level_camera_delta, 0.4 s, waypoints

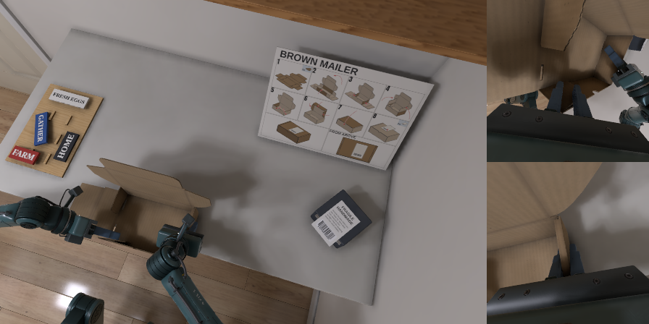R -147 964 169, 15 82 55, 96 0 -27, 9. L -361 940 138, 69 70 -15, 67 -71 -22, 19. Base. Camera 1792, 0 93 36, 100 0 0

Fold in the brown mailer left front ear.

R500503499500501500497 L491500521500500500501 B500500500
